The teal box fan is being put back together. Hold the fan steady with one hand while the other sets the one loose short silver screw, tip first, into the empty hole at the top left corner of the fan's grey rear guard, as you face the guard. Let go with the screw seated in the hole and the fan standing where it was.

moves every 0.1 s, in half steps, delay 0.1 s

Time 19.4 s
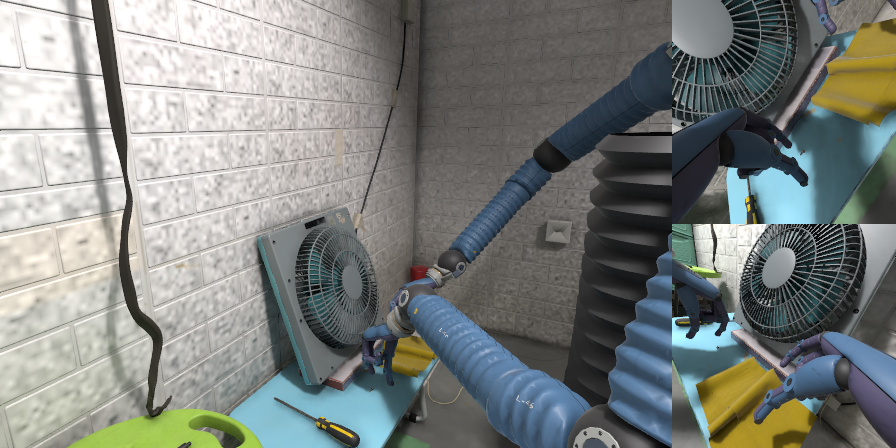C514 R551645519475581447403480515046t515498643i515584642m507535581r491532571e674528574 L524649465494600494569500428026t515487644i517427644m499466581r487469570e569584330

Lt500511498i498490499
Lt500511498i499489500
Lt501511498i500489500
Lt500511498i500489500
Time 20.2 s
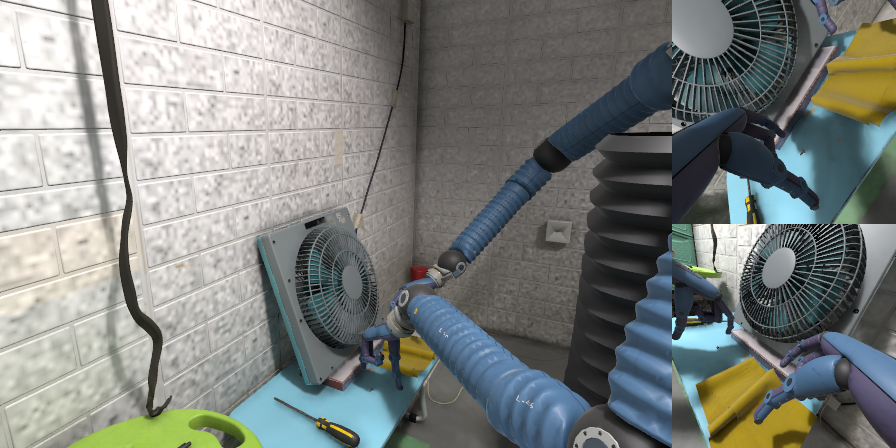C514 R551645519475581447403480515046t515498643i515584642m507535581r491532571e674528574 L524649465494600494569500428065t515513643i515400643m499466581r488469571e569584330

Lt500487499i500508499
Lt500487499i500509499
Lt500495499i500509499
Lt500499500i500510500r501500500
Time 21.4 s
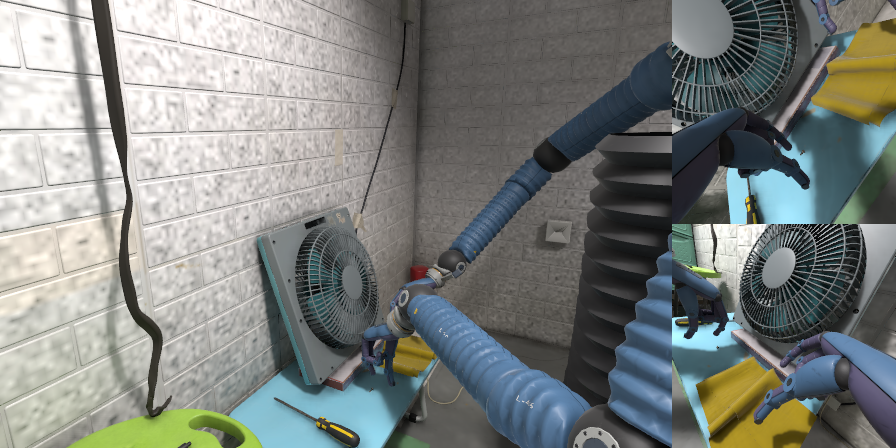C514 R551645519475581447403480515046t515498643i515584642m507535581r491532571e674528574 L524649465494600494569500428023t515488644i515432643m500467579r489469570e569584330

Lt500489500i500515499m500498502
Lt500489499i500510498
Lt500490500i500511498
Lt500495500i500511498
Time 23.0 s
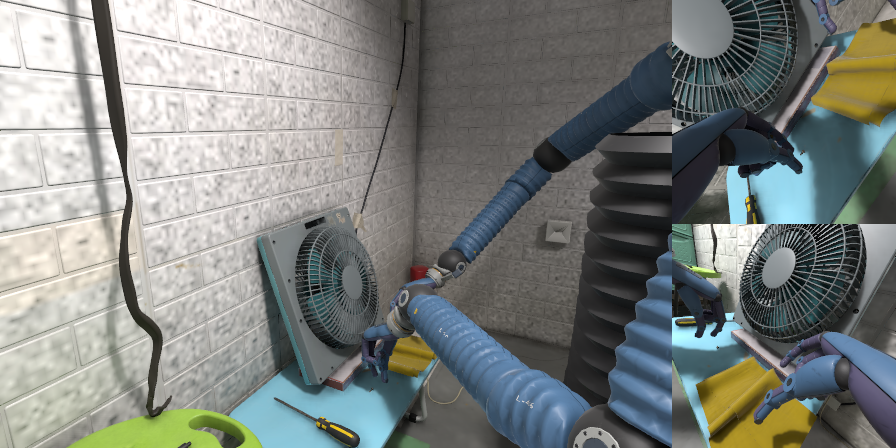C514 R551645519475581447403480515046t515498643i515584642m507535581r491532571e674528574 L524649465494600494569500428000t515469644i516438644m500469577r489468570e569584330

Lt502474497i503529487m500498500r500499496
Lt502466494i504536482m501499498
Lt499509500i497494502m500498505r500501502
Lt500511500i496495503
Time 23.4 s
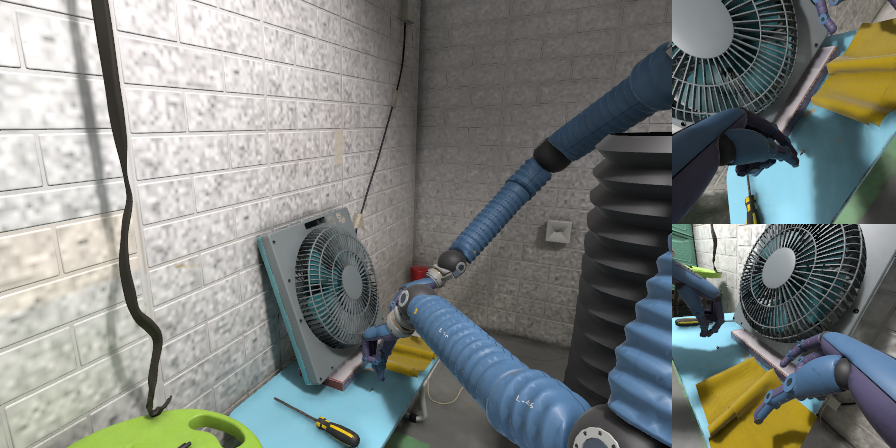C514 R551645519475581447403480515046t515498643i515584642m507535581r491532571e674528574 L524649465494600494569500428000t513458644i518450640m501468575r489467567e569584330

Lt501509500i499494502
Lt500501499i499501499m499497501r501500499
Lm499498499r501499496
Lt500498500i500504499m499499498
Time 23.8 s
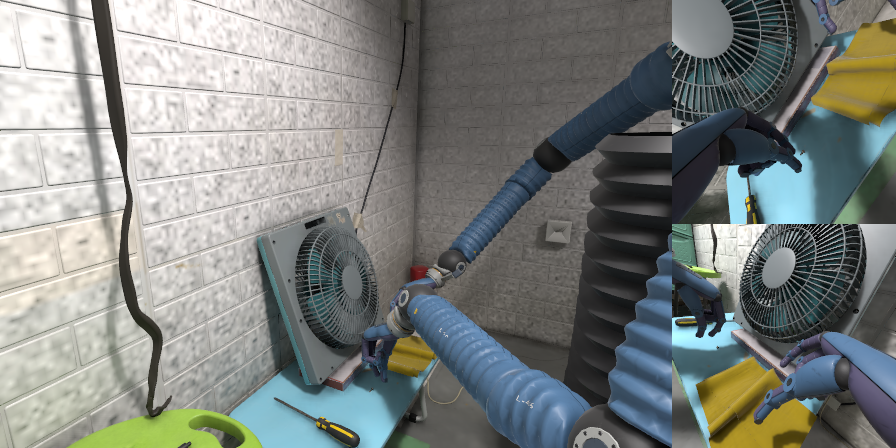C514 R551645519475581447403480515046t515498643i515584642m507535581r491532571e674528574 L524649465494600494569500428000t515466644i518443642m501467578r489468569e569584330

Lt500491499i501510496m498499498r500499497
Lt501481498i502517492m498499498r500499496
Li501516493m499500497
Lt499509501i497494503m500499507r500502505
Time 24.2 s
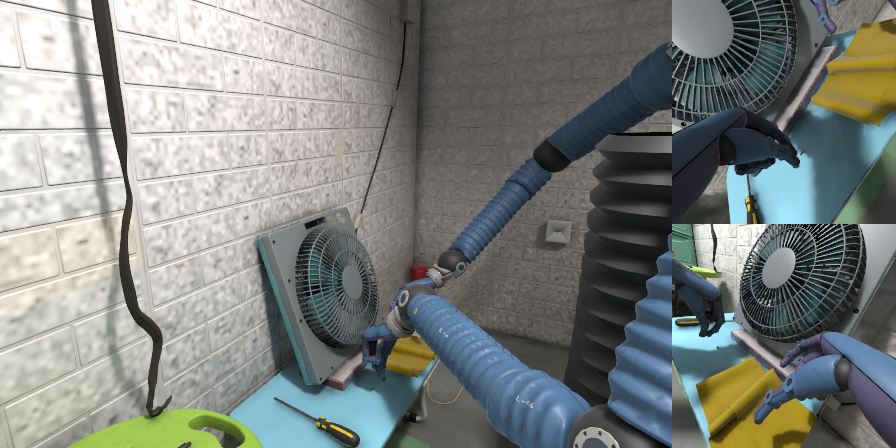C514 R551645519475581447403480515046t515498643i515584642m507535581r491532571e674528574 L524649465494600494569500428000t515459643i521450640m499466574r489466565e569584330

Lt499511500i496494503
Li496496502
Lt499504500i498501500
hold
Li499503499
Lm499498502r499500500
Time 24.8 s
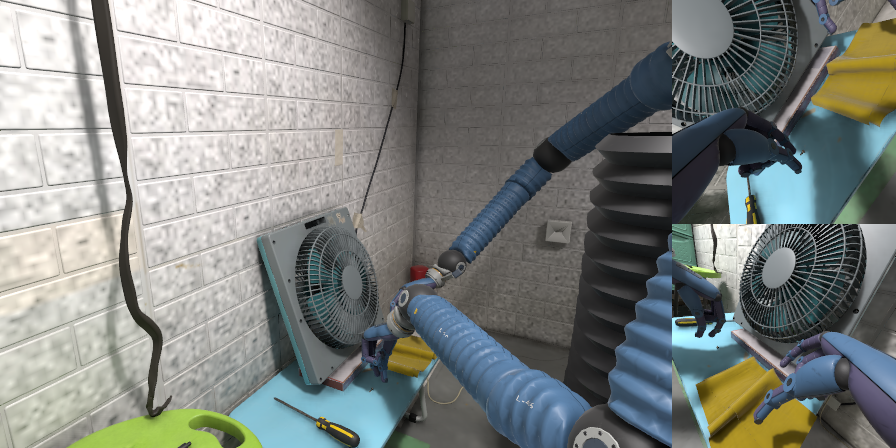C514 R551645519475581447403480515046t515498643i515584642m507535581r491532571e674528574 L524649465494600494569500428000t514469644i520443643m500467579r489468570e569584330

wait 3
Li499499500
Lt500497500i500501499m499498501r501500499
L498498499t500496500i500502498m499499499r501500496
L496500501t500493500i500506497m499499498r500499496
L495500503499502502500t500481497i501517492m500500497r500499496
L495500503t502468493i501527485m500500497r499499496
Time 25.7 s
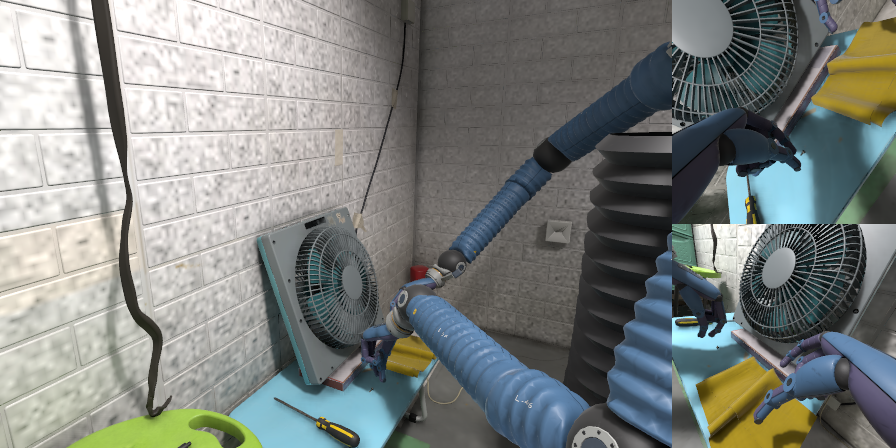C514 R551645519475581447403480515046t515498643i515584642m507535581r491532571e674528574 L524650465494600494569500428000t514465644i521445641m499466577r489467568e569584330

L495500503t501476495i501518491m500500496
L495502503t501511501i501495504m499500502r499502504
L495502503t502512501i501495504m498498506r500502504
L495502503500502500500m498500504r500502504
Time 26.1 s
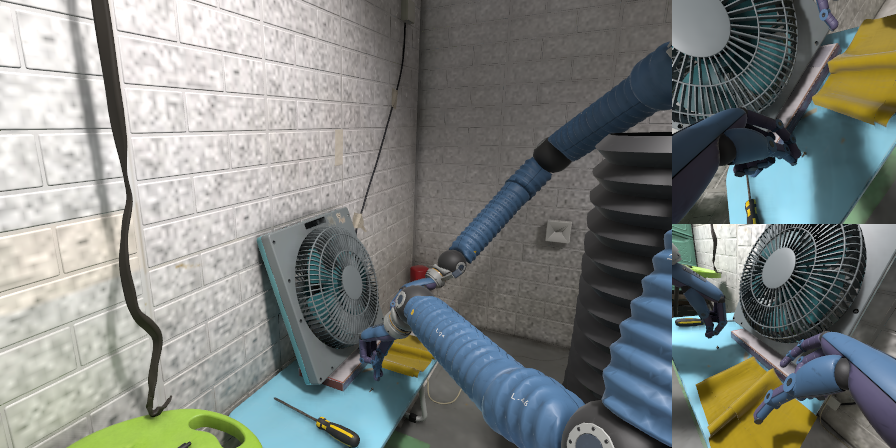C514 R551645519475581447403480515046t515498643i515584642m507535581r491532571e674528574 L522651466493600494568500427000t513459643i524452640m499466576r487468567e568584331

L495502503m499500503r500500502
L495502503i499500500m499500503r500500502
L497502501t499501500
L497502501m499499502
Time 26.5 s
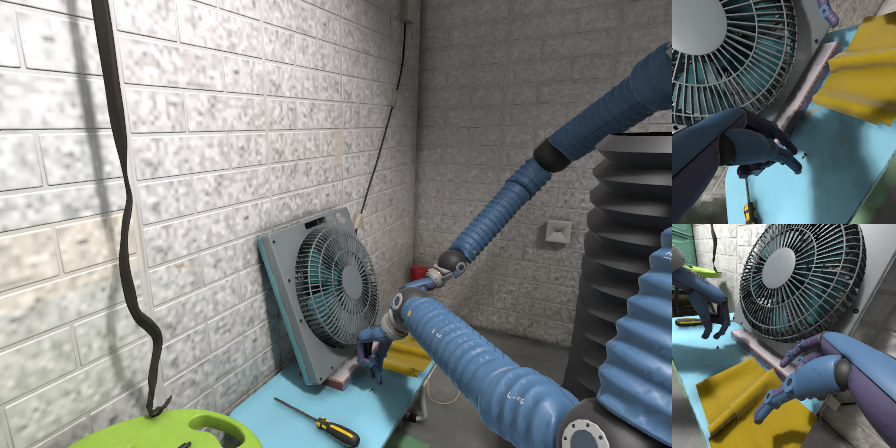C514 R551645519475581447403480515046t515498643i515584642m507535581r491532571e674528574 L521652466493600493568500426000t514469644i521445643m499467579r487468570e568584332

L495502503500502500500
L495502503
L495502503i499501500
L497502501
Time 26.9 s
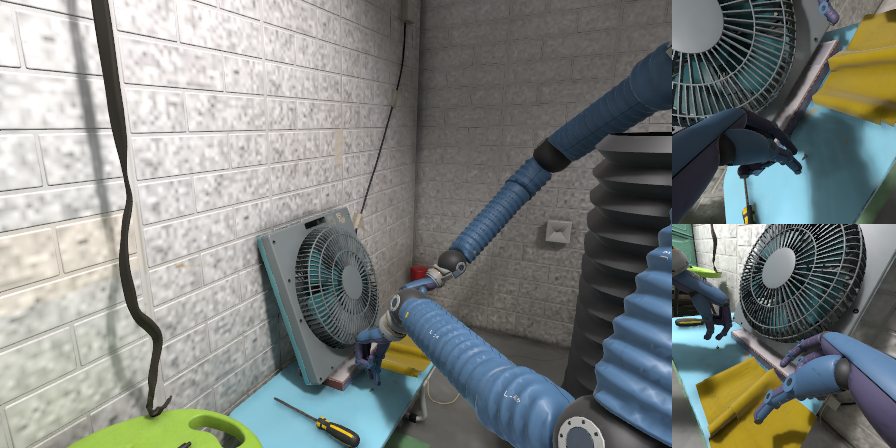C514 R551645519475581447403480515046t515498643i515584642m507535581r491532571e674528574 L520653467493600493567499426000t514469644i521445643m499467579r487468571e567584333

L496502501e492498506
L496504501
L495504503
R501496498 L499502504500502500500
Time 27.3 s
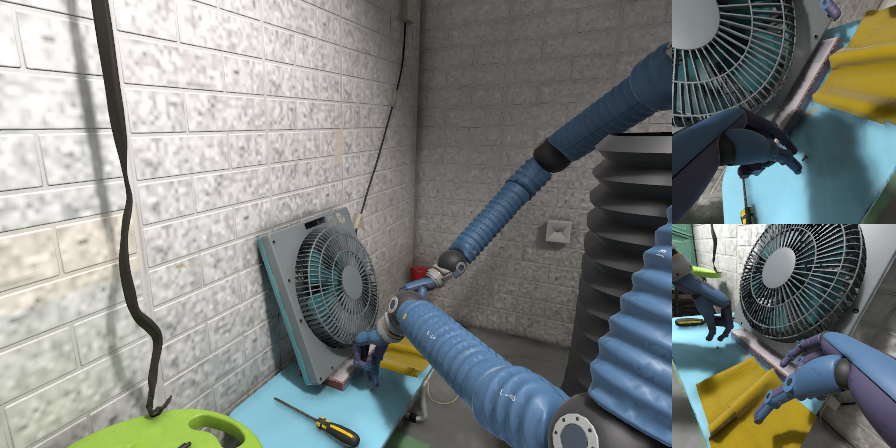C514 R551645519475581447403480515046t515498643i515584642m507535581r491532571e674528574 L519654467493600493567499426000t514469644i521444643m499467579r487468571e566584334

L497502501
L498504499
L498506499
L497506501
